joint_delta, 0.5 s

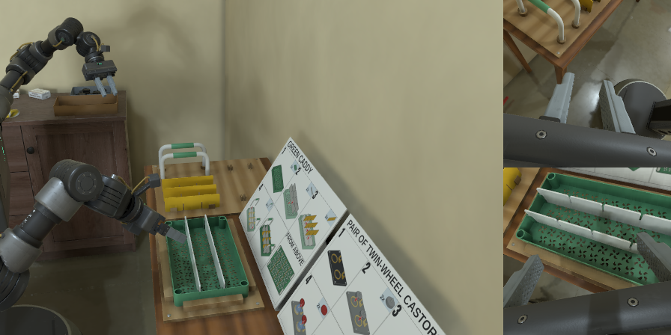R joints 63 82 -26 113 -80 4 -80, 507 -485 949, 66 27 -70, 37 -93 0, 110. L joints 123 62 -84 103 -72 42 -101, 493 287 1063, 20 -69 -70, -96 -27 0, 31. Torso joints 529. Base. Camera 290 -1487 1606, 36 82 -44, 92 -39 3

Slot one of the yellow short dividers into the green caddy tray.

R780340175570450332804460 L502501496501503500501500 B500500500
